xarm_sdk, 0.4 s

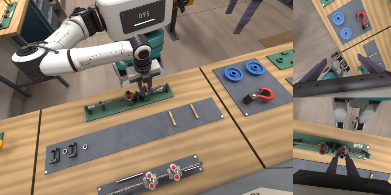R 356 -101 95, 0 1 -100, 11 99 1, 28. L 326 327 300, 0 0 -100, 88 -47 0, 128. Base. Camera 683 -216 646, -46 16 -87, 42 91 -5
right.set_servo_cartesian([356.0, -101.1, 95.3, 179.5, -0.1, 173.9])
right.set_gripper_position(189)
left.set_servo_cartesian([326.3, 327.1, 299.9, 180.0, 0.2, 61.8])
left.set_gripper_position(850)
base.move(0.0, 0.0, 0.0)

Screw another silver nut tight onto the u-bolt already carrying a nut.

right.set_servo_cartesian([356.3, -101.5, 95.0, 179.7, 0.0, 201.7])
right.set_gripper_position(83)
left.set_servo_cartesian([326.6, 326.9, 299.7, 180.0, 0.3, 61.8])
